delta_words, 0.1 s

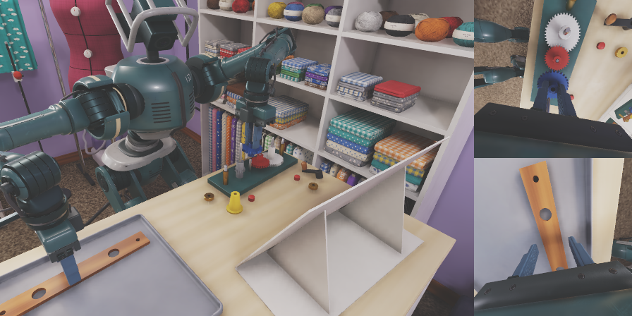R -306 480 387, 0 100 0, -69 0 72, 60. L 61 403 773, -2 100 -1, 69 0 -72, 19. Base. Camera 520, 2 51 86, 100 -4 0

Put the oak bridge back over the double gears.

R right 0 tipaway 0 L left 1 down 11 near 1 close 19 B500500500
